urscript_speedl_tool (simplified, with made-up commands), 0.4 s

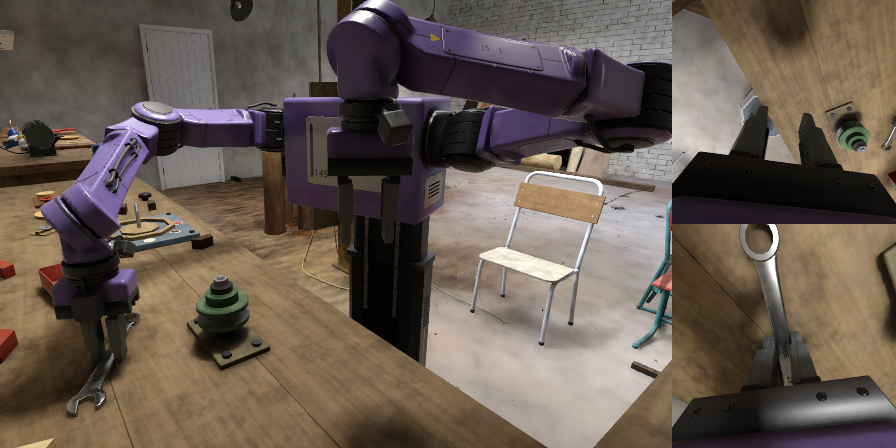R -338 367 526, 0 100 0, 98 0 17, 19. L 37 163 480, 0 100 0, -100 0 -3, 40. Base. Camera 379, 0 30 95, 100 1 0

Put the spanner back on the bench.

right: speedl(in_tool([-0.001, -0.001, -0.009, 0.00, 0.00, 0.00]), a=5)
right: rq_move(130)
left: speedl(in_tool([0.000, 0.000, 0.000, 0.00, 0.00, 0.00]), a=5)
left: rq_move(146)
set_base([0.000, 0.000, 0.000])
